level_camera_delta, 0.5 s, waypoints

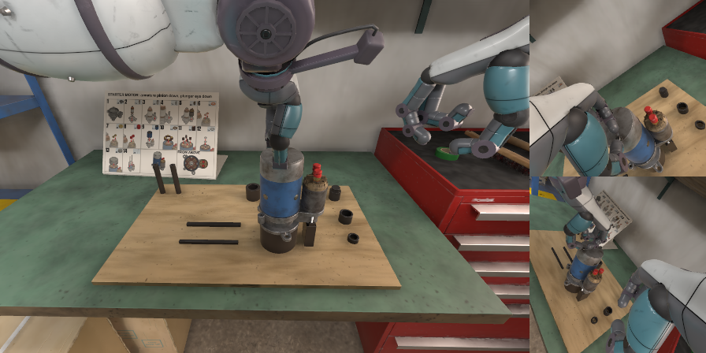R 249 138 307, 0 100 0, -52 0 86, 12, tips 24 36 134, 26 81 136, 9 54 93. L 27 193 373, 0 100 1, -4 1 -100, 4, tips 24 -41 134, 27 -76 135, 9 -54 93. Base. Camera 436, 0 52 86, 100 0 0

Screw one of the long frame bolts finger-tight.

R501500500500500500501t500500500i500500500m500500500 L500500501500513500496t500493500i501508500m499500500 B500500500
